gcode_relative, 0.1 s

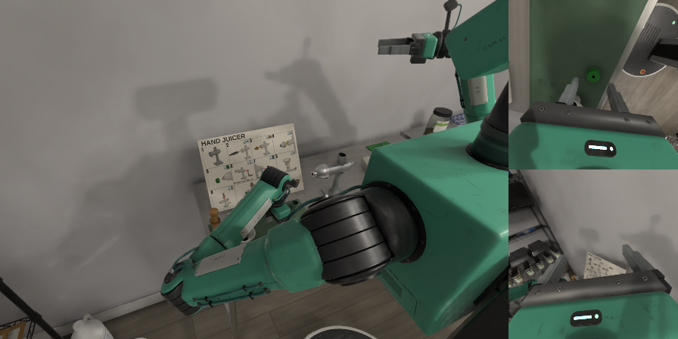R 496 -168 618, 67 73 -10, 73 -68 -5, 110. L 435 180 78, 2 -3 -100, -99 -15 -1, 56. Base. Camera -123 471 796, 74 -29 -60, -37 -93 -1

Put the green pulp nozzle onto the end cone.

G4 P0
